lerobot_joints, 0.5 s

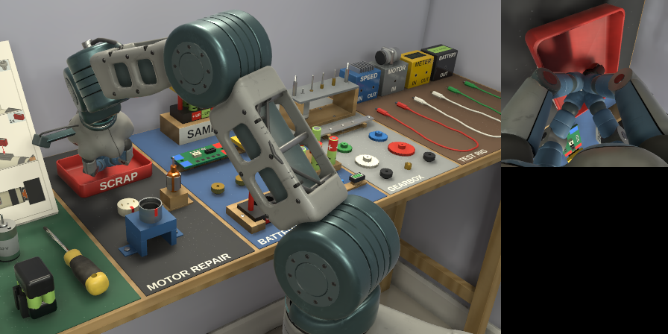R joints -18 6 36 85 27 28 51, 787 27 55, 51 -30 -81, 37 -77 52, 0, tips 0 -10 158, 8 0 157, 0 7 157, -8 0 157. Torso joints 477. Base. Camera -145 540 639, 63 -60 -49, -67 -74 5
{"j1.pos": -17.7, "j2.pos": 6.1, "j3.pos": 35.8, "j4.pos": 85.3, "j5.pos": 26.7, "j6.pos": 27.8, "j7.pos": 51.0, "grip.pos": 0, "thumb_x.pos": 0.0, "thumb_y.pos": -10.2, "thumb_z.pos": 158.3, "index_x.pos": 8.0, "index_y.pos": 0.0, "index_z.pos": 156.7, "middle_x.pos": 0.0, "middle_y.pos": 7.0, "middle_z.pos": 157.5, "ring_x.pos": -8.5, "ring_y.pos": 0.0, "ring_z.pos": 157.5, "t1.pos": 477.4, "forward.pos": 0.0, "left.pos": 0.0, "turn_left.pos": 0.0}

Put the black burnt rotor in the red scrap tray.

{"j1.pos": -17.3, "j2.pos": 6.0, "j3.pos": 35.9, "j4.pos": 83.8, "j5.pos": 26.3, "j6.pos": 30.2, "j7.pos": 50.3, "grip.pos": 5, "thumb_x.pos": 0.0, "thumb_y.pos": -16.3, "thumb_z.pos": 158.7, "index_x.pos": 14.0, "index_y.pos": 0.0, "index_z.pos": 157.0, "middle_x.pos": 0.0, "middle_y.pos": 12.5, "middle_z.pos": 157.6, "ring_x.pos": -14.6, "ring_y.pos": 0.0, "ring_z.pos": 158.2, "t1.pos": 477.4, "forward.pos": 0.0, "left.pos": 0.0, "turn_left.pos": 0.0}
